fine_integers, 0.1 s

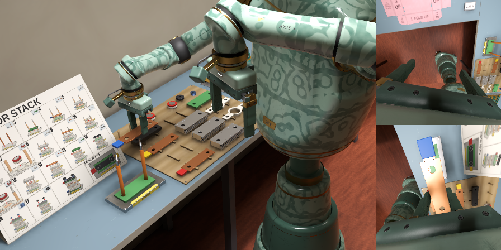R 447 -284 218, -2 -1 -100, 35 -94 0, 39. L 427 254 526, 0 0 -100, 0 -100 0, 110. Base. Camera 880 987 1068, -36 -76 -54, -88 47 -8
44673,-28389,21820,30860,5624,-290,3945,42709,25425,52648,31415,18,-47,11000,0,0,0

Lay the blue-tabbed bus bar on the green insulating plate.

48773,-26288,20643,30833,5617,-75,2928,42668,25444,52670,31401,19,-55,11000,17,9,6
